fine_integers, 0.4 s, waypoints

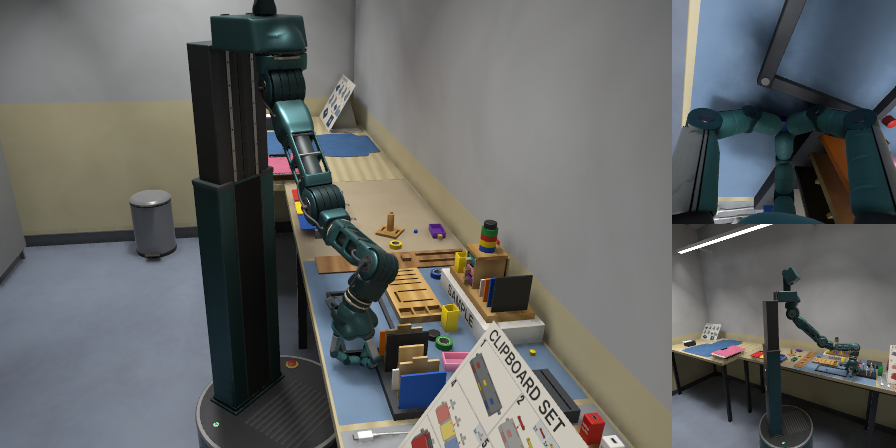R 511 -248 805, 15 13 -98, 76 62 19, 8, tips 0 -12 135, 10 6 136, -11 6 136. Base. Camera 1030 -1085 1569, -53 75 -40, 81 58 1
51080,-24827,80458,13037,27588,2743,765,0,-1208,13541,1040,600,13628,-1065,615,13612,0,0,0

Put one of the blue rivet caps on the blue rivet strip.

51019,-24538,82091,13221,27002,2853,0,0,-623,13172,135,98,12923,-159,111,12910,-2,0,0
